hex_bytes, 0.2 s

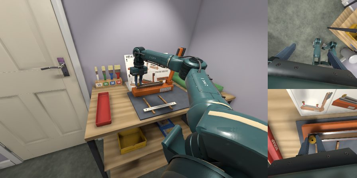R 32 281 578, 0 100 0, 89 0 45, 23. L -394 164 -70, 0 100 0, 74 0 67, 110. Base. Head -42 29. Camera 383, 0 49 87, 100 0 0

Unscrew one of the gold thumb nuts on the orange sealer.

800800800800800800A6A800800800800800800000800800800800800
